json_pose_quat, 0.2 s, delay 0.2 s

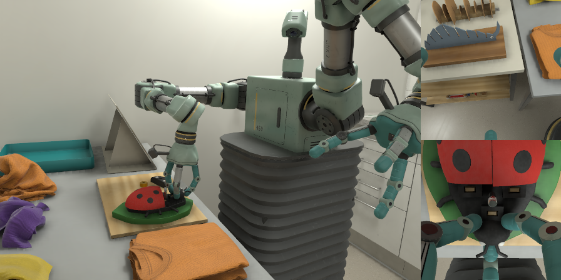R 405 -11 63, 12 -1 -99, -56 -83 -6, 28, tips 0 -20 146, 19 11 146, -21 12 146. L 309 499 269, 79 -2 -62, 18 -95 26, 142, tips 0 82 147, 71 -41 147, -71 -41 147. Base. Camera 761 832 444, -46 -85 -24, -88 47 3
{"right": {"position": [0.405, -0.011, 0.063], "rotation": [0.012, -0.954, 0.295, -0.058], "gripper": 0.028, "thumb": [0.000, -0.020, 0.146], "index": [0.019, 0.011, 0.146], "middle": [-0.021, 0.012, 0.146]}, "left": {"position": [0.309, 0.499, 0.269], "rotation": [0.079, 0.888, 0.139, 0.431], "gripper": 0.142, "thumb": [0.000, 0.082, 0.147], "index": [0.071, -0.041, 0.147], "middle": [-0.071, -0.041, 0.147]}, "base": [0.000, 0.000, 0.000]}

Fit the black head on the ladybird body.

{"right": {"position": [0.405, -0.012, 0.063], "gripper": 0.032, "thumb": [0.000, -0.023, 0.146], "index": [0.021, 0.013, 0.147], "middle": [-0.023, 0.013, 0.146]}}
